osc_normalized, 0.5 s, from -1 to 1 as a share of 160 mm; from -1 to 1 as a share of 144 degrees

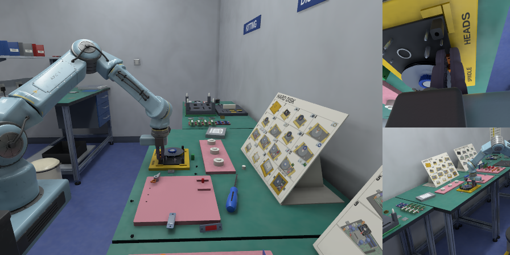R 332 -402 850, 1 0 -100, 1 100 0, 5. Base. Camera -508 -496 1219, 96 -3 -29, -3 -100 0

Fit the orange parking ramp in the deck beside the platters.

[0.000, 0.000, -0.038, -0.002, 0.000, 0.000, 1.00, 0.000, 0.000, 0.000]
